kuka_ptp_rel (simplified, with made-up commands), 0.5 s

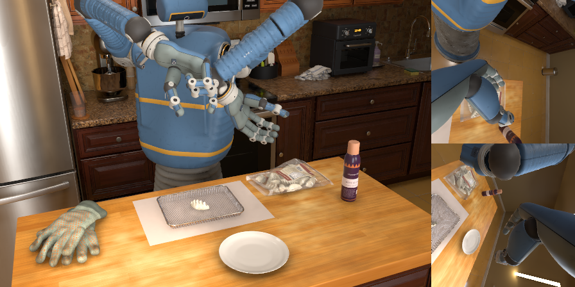R joints 128 -10 63 67 -7 -29 -103, 652 400 385, 58 43 -70, -60 80 0, 43, tips 26 27 198, 27 122 200, 11 70 120, -19 64 106. L joints 150 47 20 134 -62 -97 -44, 259 538 228, -24 91 -34, 53 42 74, 101, tips 27 -12 198, 37 -138 200, 7 -139 200, -22 -139 193. Torso joints 327. Camera 1770 990 788, -84 -39 -38, -42 91 -2

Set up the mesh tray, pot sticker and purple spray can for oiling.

R: PTP_REL {A1 -1.10, A2 -1.90, A3 0.96, A4 -2.02, A5 -0.19, A6 -1.27, A7 -1.04}
R: GRIP(43.3)
L: PTP_REL {A1 -4.75, A2 -5.03, A3 -8.21, A4 2.49, A5 -9.47, A6 0.27, A7 -13.56}
L: GRIP(100.5)
